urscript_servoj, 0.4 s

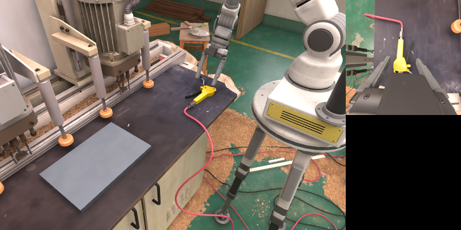R joints 7 43 -12 125 -115 -38 17, 392 -9 81, 5 44 -89, 100 -9 1, 73. Torso joints 404. Camera -55 821 689, 45 -60 -66, -80 -60 0
servoj([0.1242, 0.7529, -0.2145, 2.1738, -1.9999, -0.6717, 0.3008])
rq_move(22)
set_torso([0.404])

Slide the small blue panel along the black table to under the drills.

servoj([-0.0354, 0.6853, -0.0604, 2.2492, -1.7788, -0.4727, 0.2655])
rq_move(148)
